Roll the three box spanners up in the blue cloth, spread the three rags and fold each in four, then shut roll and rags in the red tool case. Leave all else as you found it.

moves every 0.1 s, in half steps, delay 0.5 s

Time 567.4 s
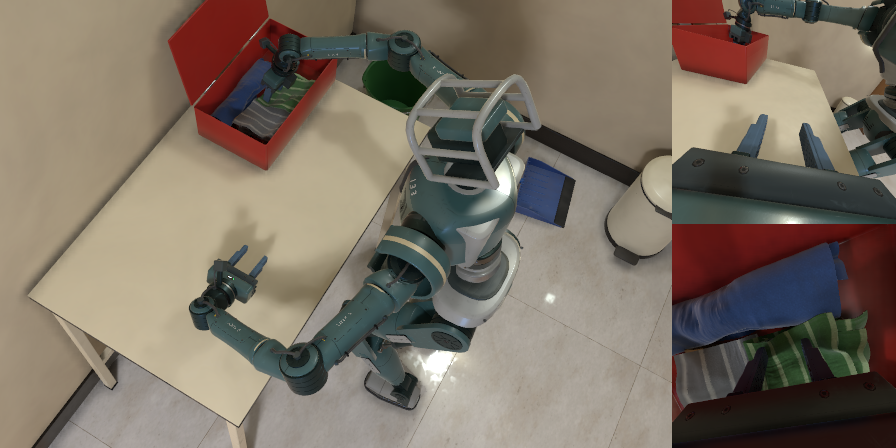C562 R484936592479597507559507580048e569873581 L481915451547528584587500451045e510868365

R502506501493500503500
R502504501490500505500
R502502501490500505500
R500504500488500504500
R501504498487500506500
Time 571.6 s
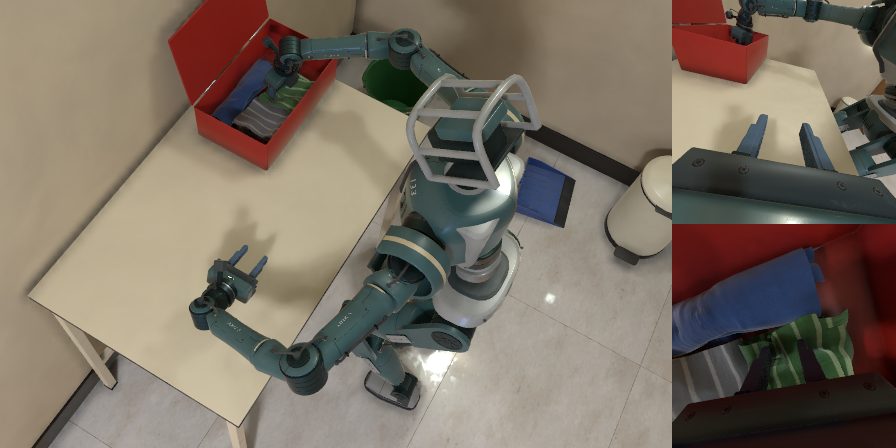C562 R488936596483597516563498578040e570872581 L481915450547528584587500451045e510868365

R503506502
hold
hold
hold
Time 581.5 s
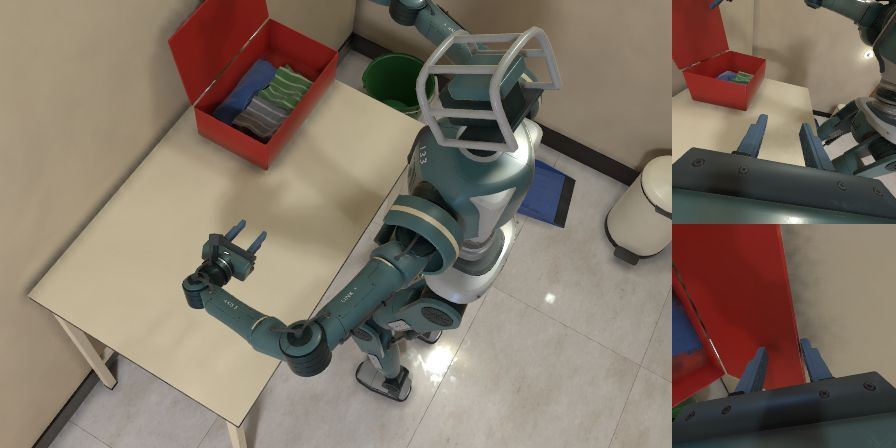C562 R460857622435567536442426533044e565827577 L481883451547528584587500451045e511836365

hold
R504504498
R508504495501500498497
R512506493
R513508492
R512508493
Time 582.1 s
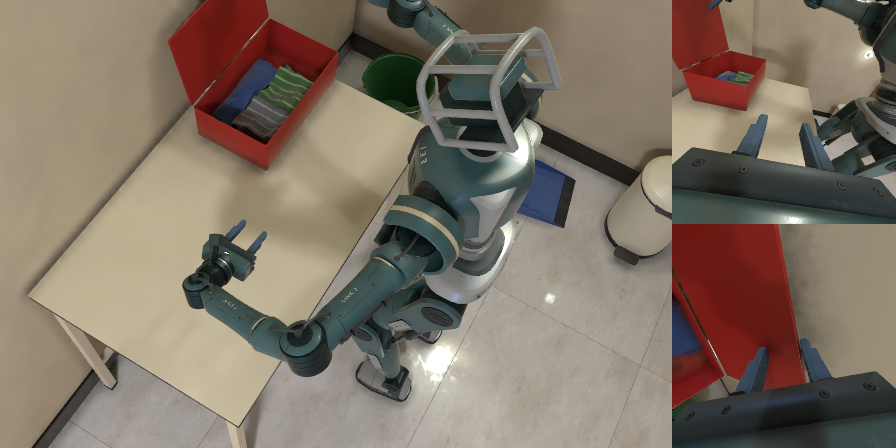C562 R459857623435567537442425533044e564827576 L481883450547528584587500451045e511836365

R512510493499498497496
R512508493
R510508495
R510508495
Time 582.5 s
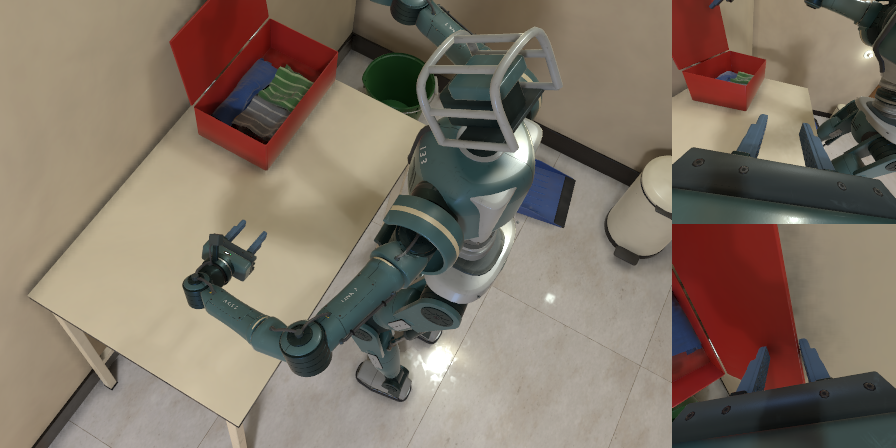C562 R460857622435566537443425533042e567827578 L481883450547528584587500451045e511836365

R510506495
R512504496498500499496
R512504496
R510506495
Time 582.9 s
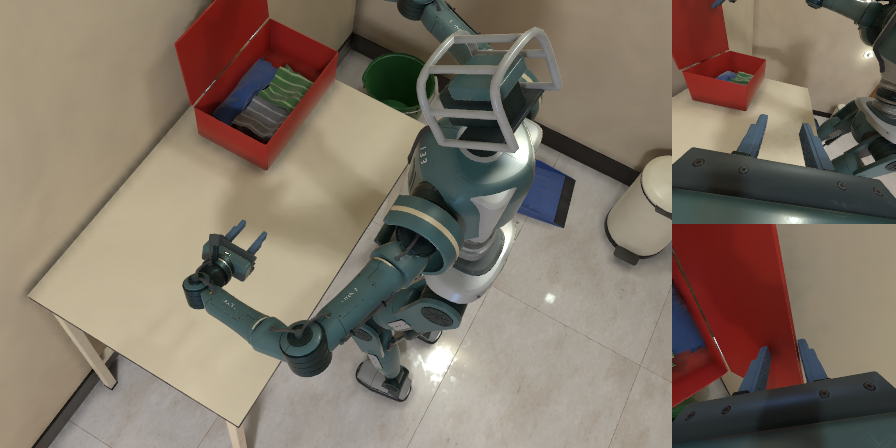C562 R463857621435566537442425532039e570826581 L481883450547528584587500451045e511836365

R507504497
hold
R502504501
hold
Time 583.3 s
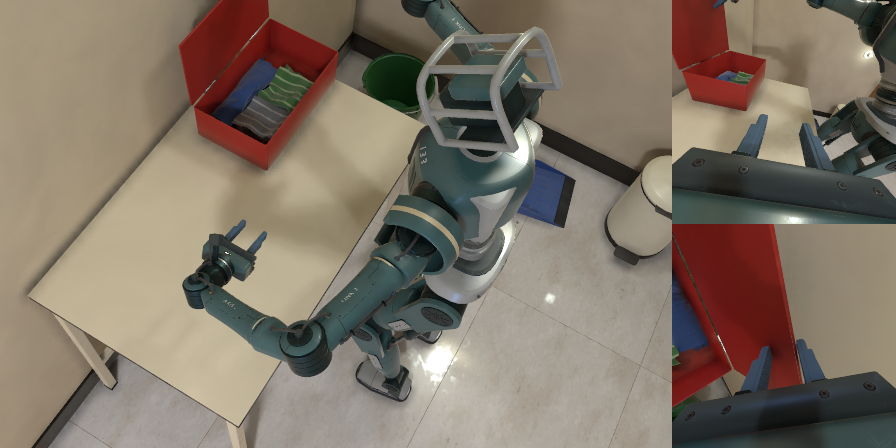C562 R465857619435566537442425532035e573825583 L481883450547528584587500451045e511836365

R502504501501500498497
R507502497499500497496
R513502494499500497508
R513504494502500501500
R514504493
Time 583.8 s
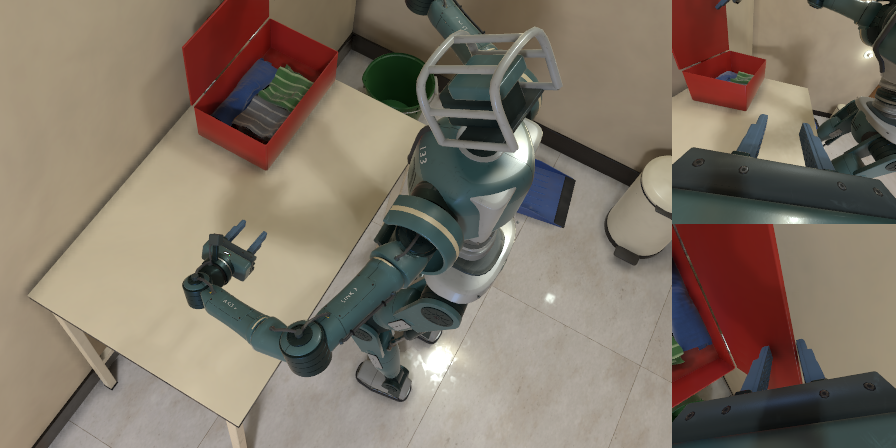C562 R466857619435566536442425533035e575825585 L481883450547528584587500451045e511836365

R518500490
R518498490
R518496490
R518496490
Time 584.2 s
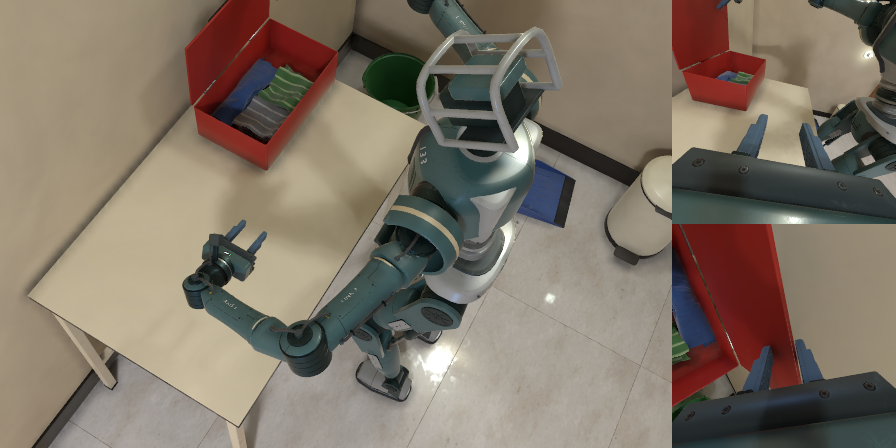C562 R468857618436568536441426533033e576824585 L481883450547528584587500451045e511836365

R521498490
R522500488500500500497e522490510
R523504486
R524506485
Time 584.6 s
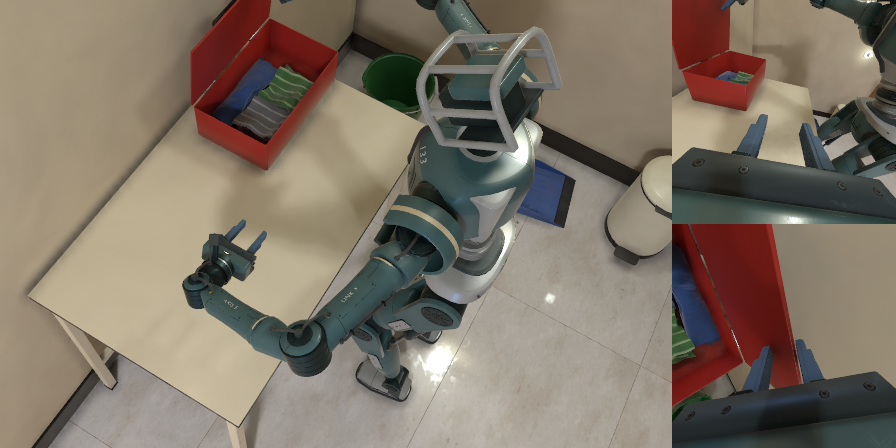C562 R472857616436567537441426533033e580824588 L481883451547528584587500451045e511836365

R526508486
R526508486
R528510487
R529512485498500499497
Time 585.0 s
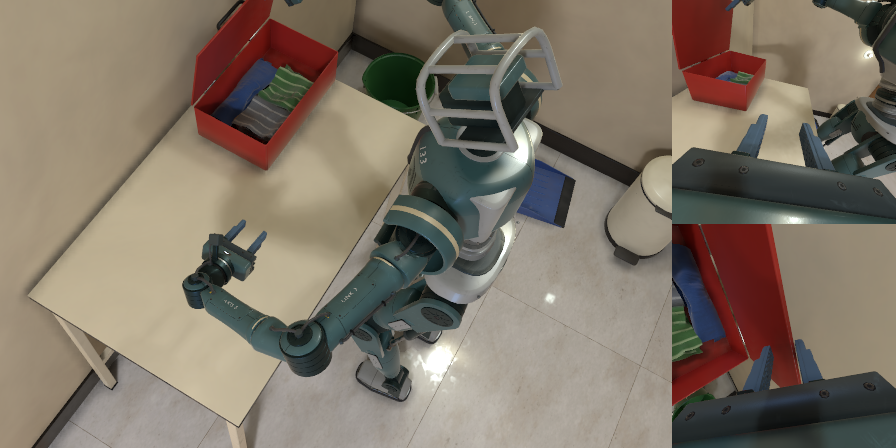C562 R476856613436567537442426533030e585823590 L481883451547528584587500451045e511836365

R529512485
R528512483
R528514483
R529518485
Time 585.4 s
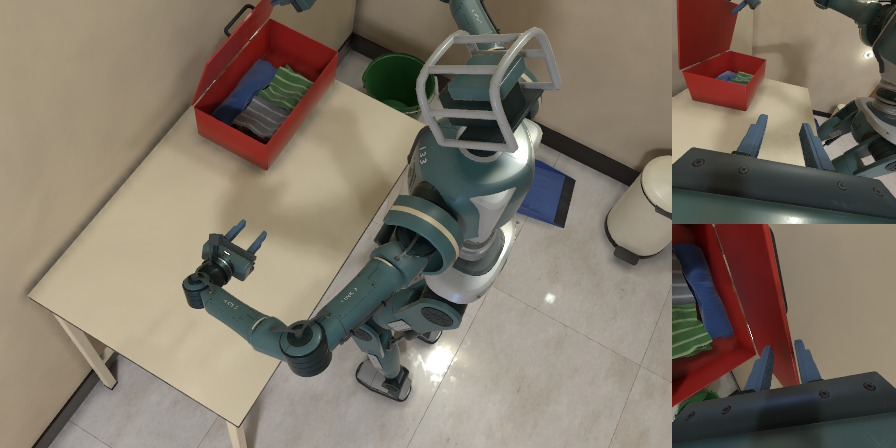C562 R482858610436567537442426533030e591822593 L481883451547528584587500451045e511836365

R528520487
R526520486
R526520486
R526520486
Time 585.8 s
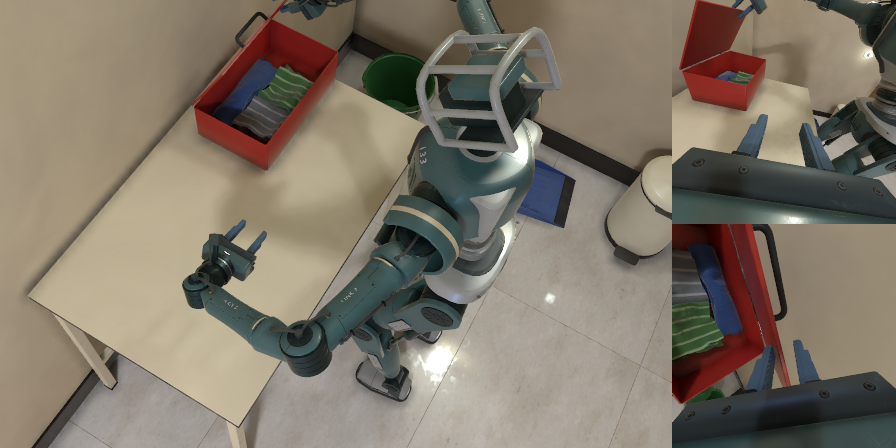C562 R489861606436567537441426533027e597823595 L481883451547528584587500451045e511836365

R525520488
R523522486
R523524486
R522524488e515502503
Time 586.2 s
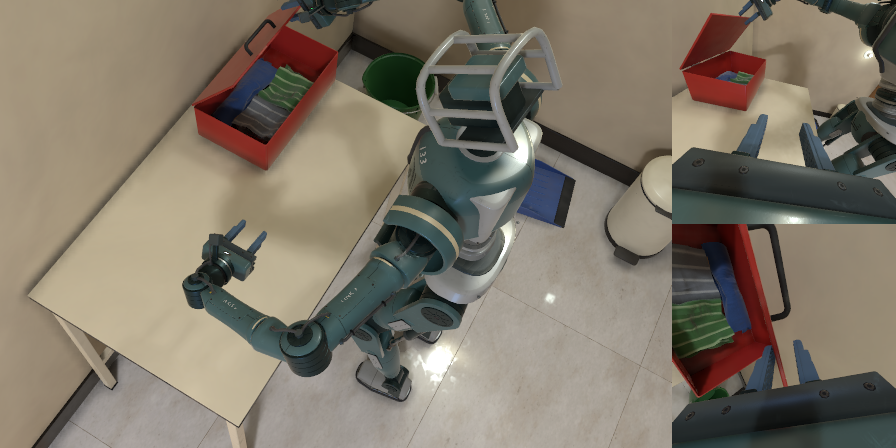C562 R495865603436568537441426533027e602825597 L481883451547528584587500451045e511836365

R522524488
R519524489
R519528489
R519528489
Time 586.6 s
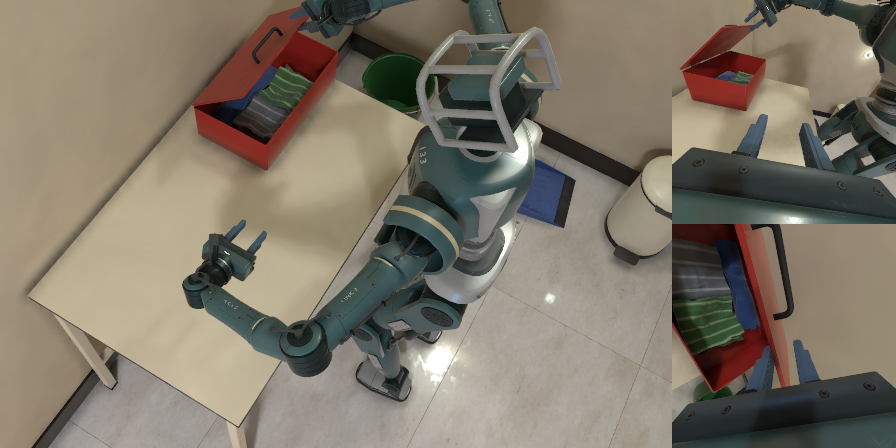C562 R500870600436567537441426533027e606827598 L481883451547528584587500451045e511836365

R518528490
R514526493
R513526492
R513526492500500500503
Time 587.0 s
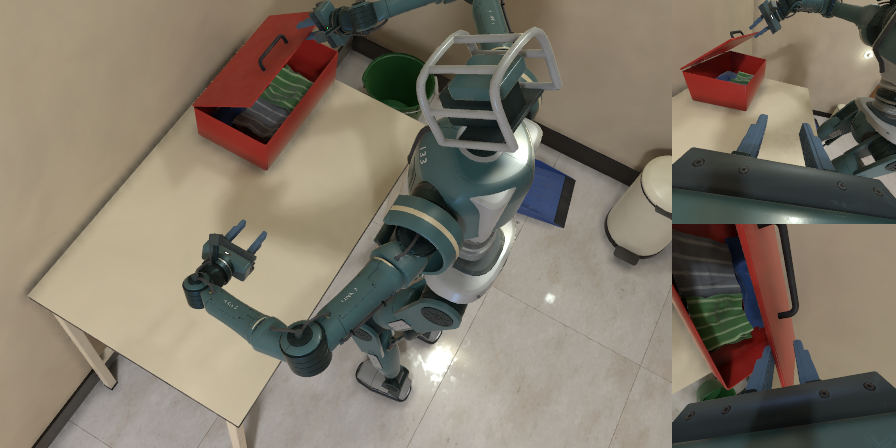C562 R505876597436567537441426533027e610829599 L481883451547528584587500451045e511836365

R512524493
R510522495
R509520494
R508522495
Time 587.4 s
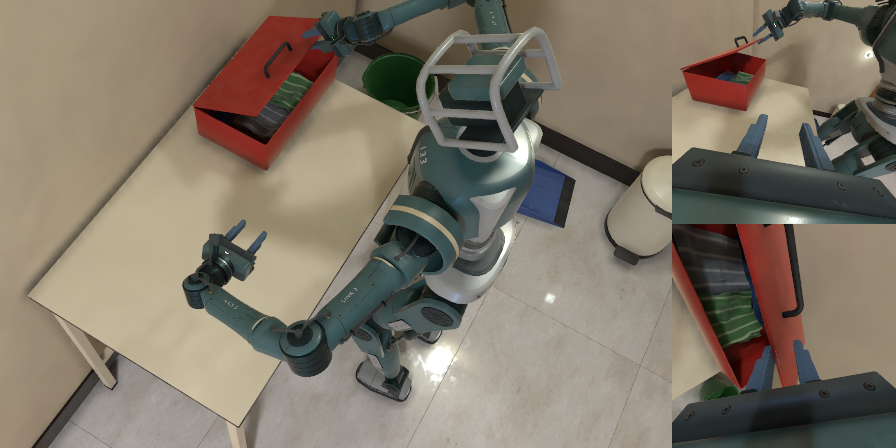C562 R508882595436567537441426533027e612831599 L481883451547528584587500451045e511836365

R508520495
R507520497
R504514498
R503504499
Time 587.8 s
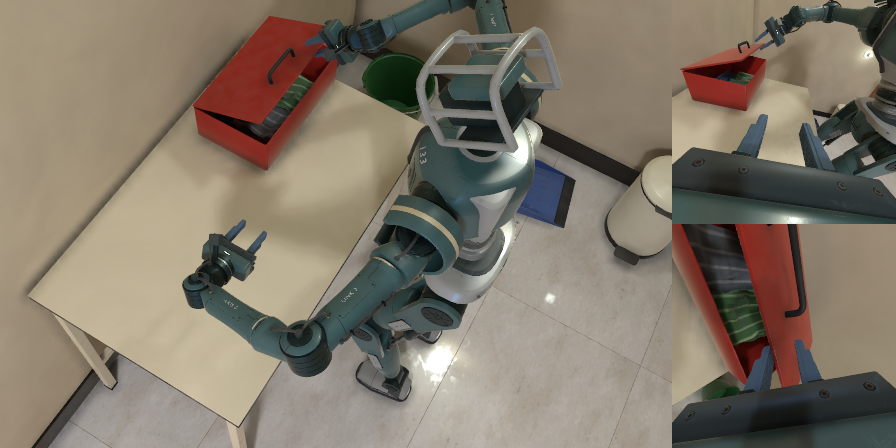C562 R511887594436567537441426533030e613834599 L481883451547528584587500451045e511836365

hold
hold
hold
R500502500499500502500
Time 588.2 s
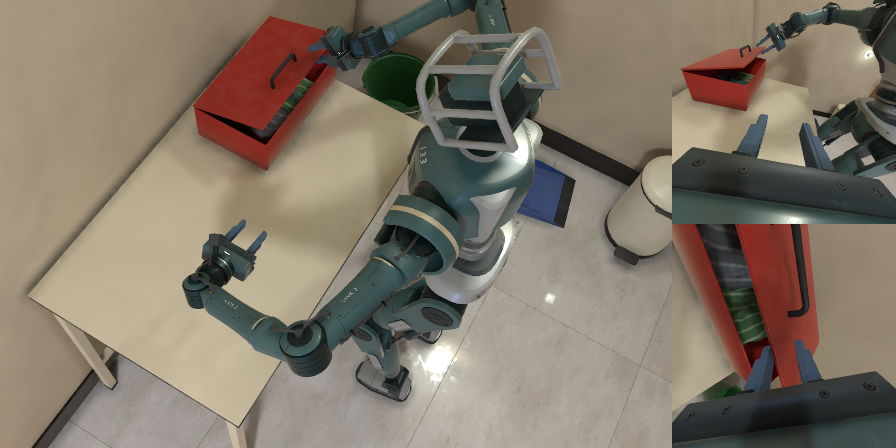C562 R512892593436567537441426533030e614836599 L481883451547528584587500451045e511836365

R500508500
R500510500
R500510500
R500510500
R500510500
R498512499499498502500
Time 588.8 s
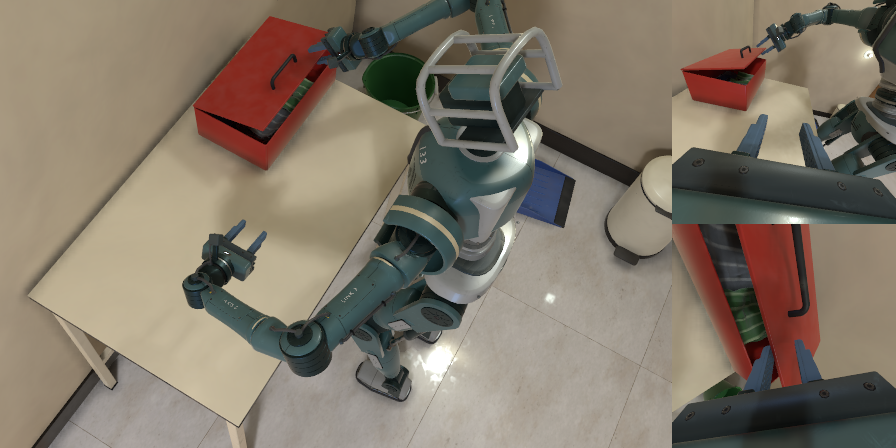C562 R513893593436567537441426533030e614836599 L481883451547528584587500451045e511836365

R498512499e496496499
R500510500e496496499
R500508500
R500510500
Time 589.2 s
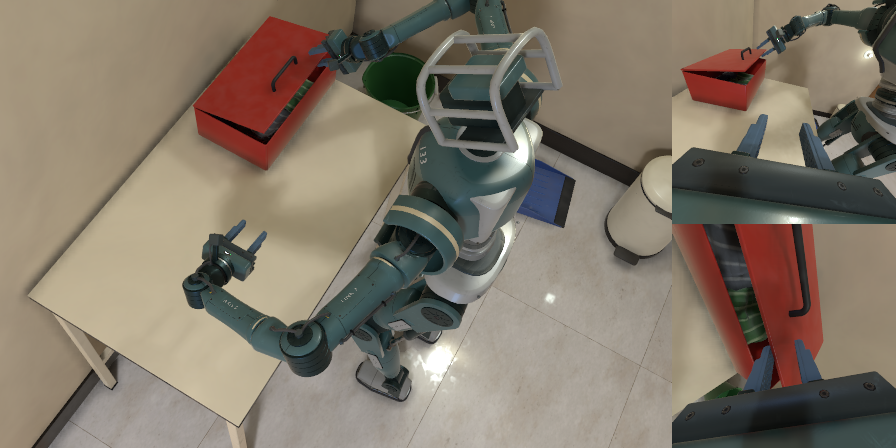C562 R513895592436567537442426533030e614837599 L481883451547528584587500451045e511836365

R500510500
R500510500
R500510500
R500510500
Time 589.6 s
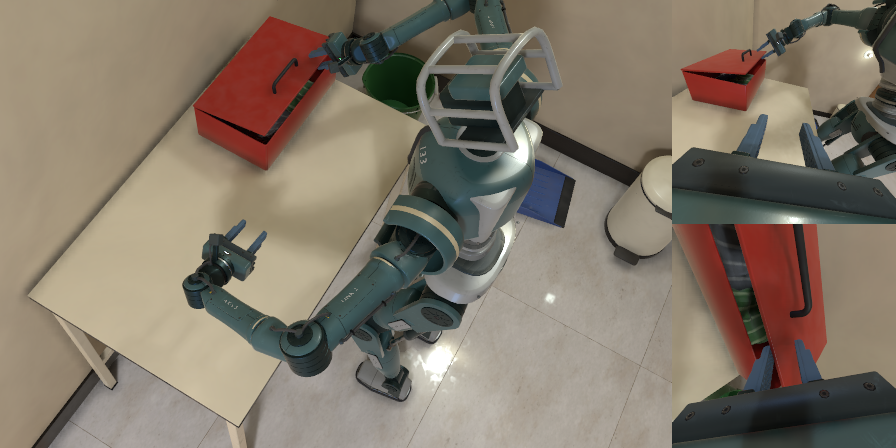C562 R513897592435567536442426533030e614837599 L481883451547528584587500451045e511836365

R500512500
R500512500
R500510500
R500508500
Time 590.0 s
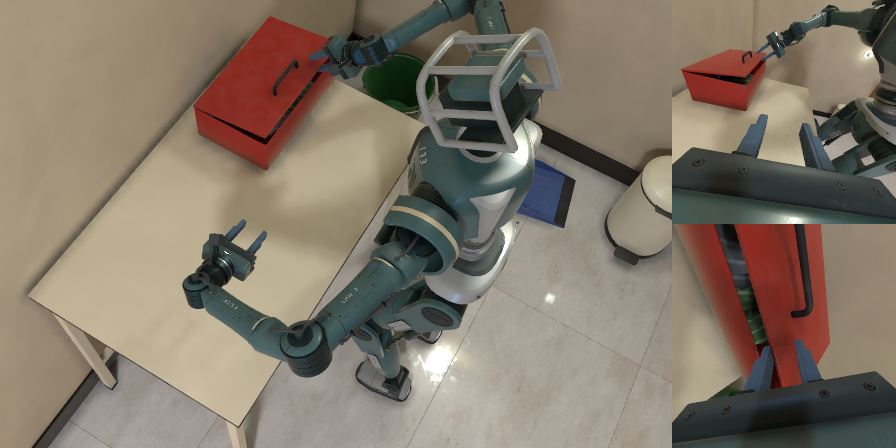C562 R513900592435567536442426533030e614839599 L481883451547528584587500451045e511836365

R501508498
R501508498
R502508497
R500500500
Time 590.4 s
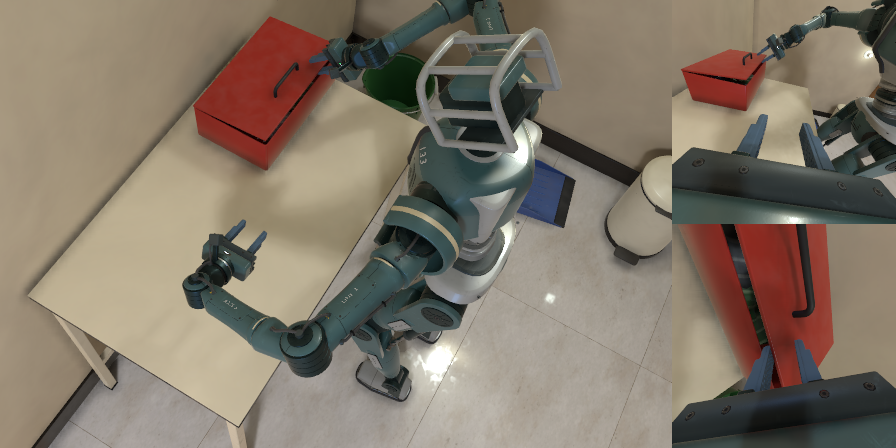C562 R514902592435567536442426533030e613840599 L481883451547528584587500451045e511836365

R497502501
hold
hold
hold
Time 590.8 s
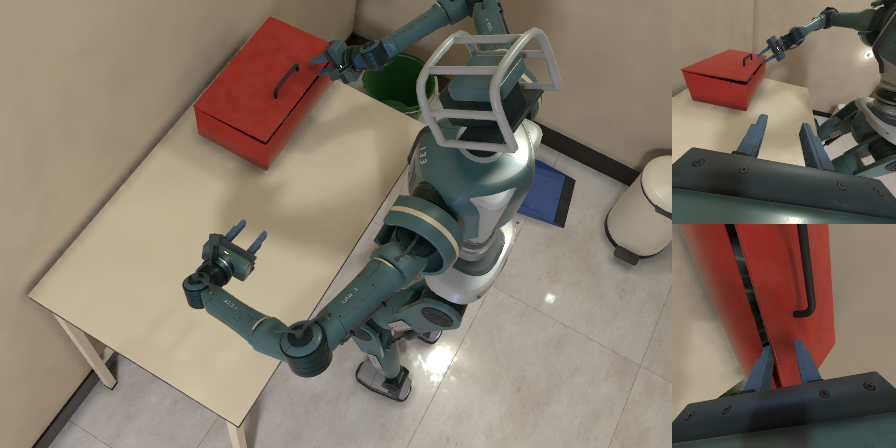C562 R514904592435567536442425533030e613841599 L481883450547528584587500451045e511836365

hold
hold
R498502499
R499502497
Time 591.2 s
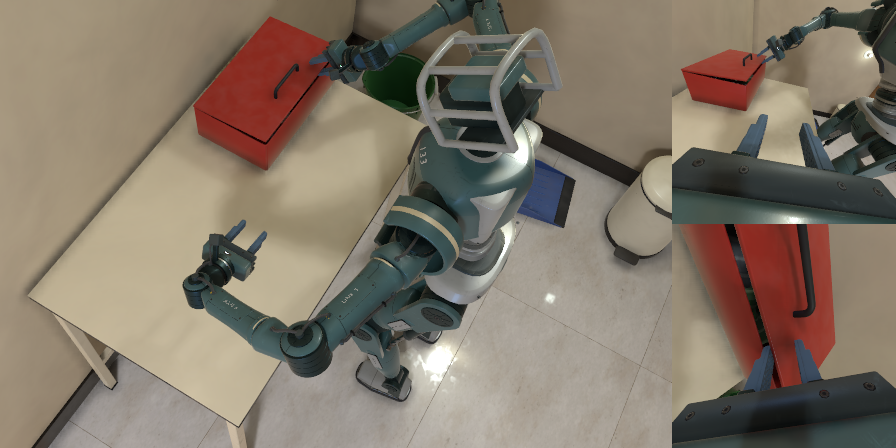C562 R514904592435567536442426533030e613841599 L481883451547528584587500451045e511836365

hold
R502504497
R503504495
R503506495501500498500
R504508493
R506508494
R507510493
R507512493
R500500500500500500500
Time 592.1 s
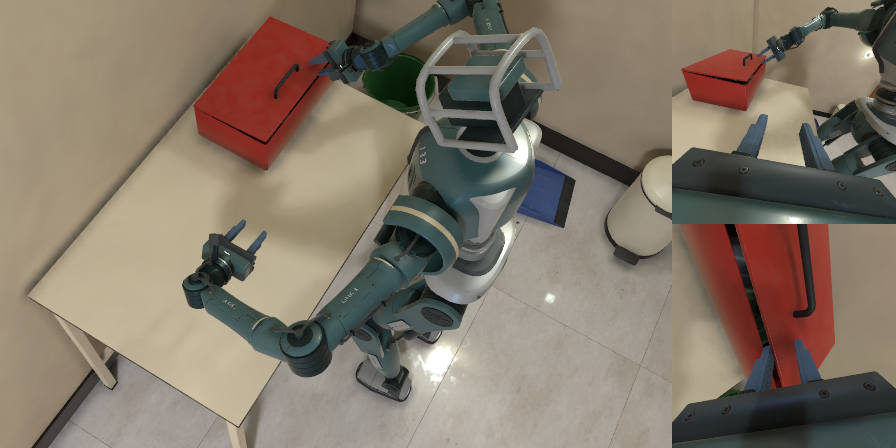C562 R514904592435566537442425533030e613841599 L481883451547528584587500451045e511836365

R498502499498500499500
hold
hold
hold
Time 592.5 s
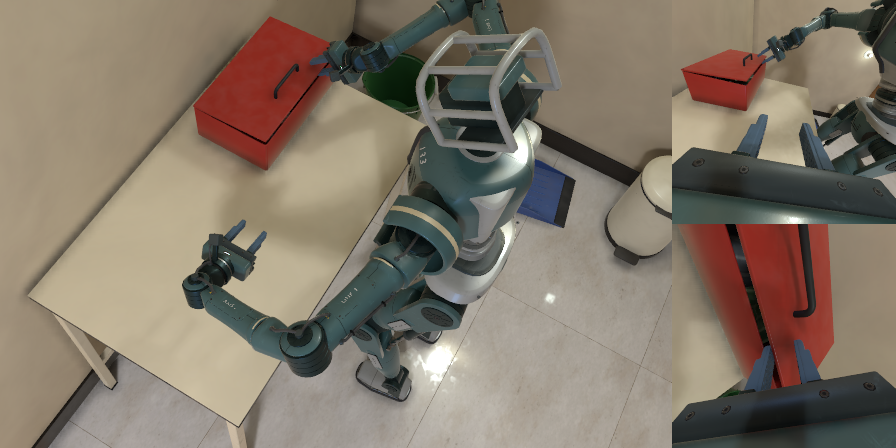C562 R514904592435566538443425532029e613841599 L481883451547528584587500451045e511836365

hold
R498504499499498497503
R498504499498498496500
R499504497496498495503
R499504497495498492500
R499502497495498492503
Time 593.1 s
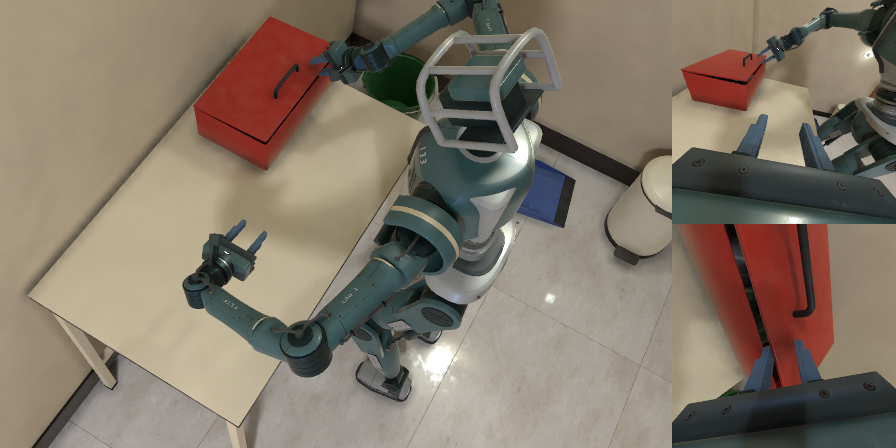C562 R514904592435566538443425533030e613841599 L481883451547528584587500451045e511836365

R498502499495498490500
R499504497493498486504
R498504499491500485500
R501506498490500482504
